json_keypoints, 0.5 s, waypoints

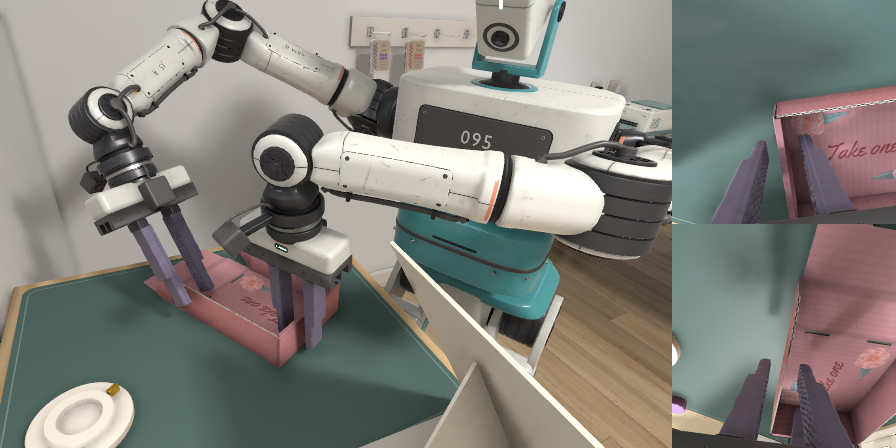R 507 -238 53, -4 53 -85, -100 -7 0, 30. L 453 -86 32, -9 0 -100, 7 -100 0, 35. Base. Camera 779 184 433, -72 -49 -49, -59 80 6
{"right": {"points": [511.0, -301.7, 154.3, 531.6, -236.2, 52.7, 481.7, -239.7, 52.7]}, "left": {"points": [463.4, -85.4, 151.5, 454.4, -113.0, 31.9, 450.9, -58.3, 32.1]}, "base": [0.0, 0.0, 0.000]}

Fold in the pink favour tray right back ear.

{"right": {"points": [503.8, -318.4, 187.1, 524.5, -260.3, 83.7, 505.3, -264.0, 79.7]}, "left": {"points": [463.5, -85.3, 151.6, 453.7, -95.4, 32.0, 452.4, -75.5, 32.1]}}
